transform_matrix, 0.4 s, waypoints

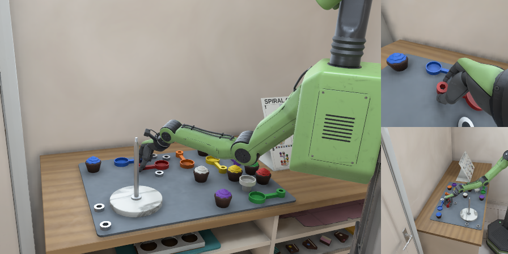R 697 -334 28, 33 26 -91, 61 -80 0, 23, tips 15 20 125, 15 73 126, 6 43 74, -10 40 66. Base. Camera 96 874 671, 30 -89 -34, -94 -33 5
matrix: 0.723 0.606 0.332 0.697 0.548 -0.796 0.257 -0.334 0.420 -0.004 -0.907 0.028; gripper: 0.023; thumb: 0.015 0.020 0.125; index: 0.015 0.073 0.126; middle: 0.006 0.043 0.074; ring: -0.010 0.040 0.066
base: 0.000 0.000 0.000

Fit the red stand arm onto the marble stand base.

matrix: 0.723 0.605 0.333 0.697 0.548 -0.796 0.258 -0.335 0.421 -0.004 -0.907 0.027; gripper: 0.002; thumb: 0.015 0.027 0.125; index: 0.015 0.063 0.126; middle: 0.006 0.044 0.074
